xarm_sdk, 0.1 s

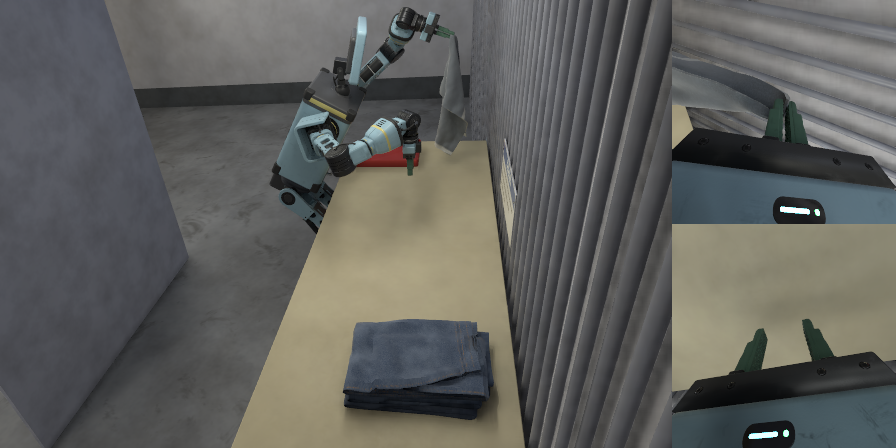R 461 -375 207, 1 -1 -100, -1 100 -1, 50. L 607 91 612, 93 -4 -37, 37 -3 93, 6. Base. Camera 612 -2171 1127, -22 81 -54, 97 20 -10
right.set_servo_cartesian([461.1, -375.4, 207.4, -179.7, 0.8, -179.4])
right.set_gripper_position(390)
left.set_servo_cartesian([607.1, 91.3, 611.5, 112.0, -0.7, 87.2])
left.set_gripper_position(43)
base.move(0.0, 0.0, 0.0)

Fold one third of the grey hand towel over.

right.set_servo_cartesian([461.0, -375.2, 207.5, -179.7, 0.8, -179.3])
left.set_servo_cartesian([607.3, 91.3, 611.6, 111.9, -0.7, 87.2])
left.set_gripper_position(54)
base.move(-0.1, -0.3, 0.0)
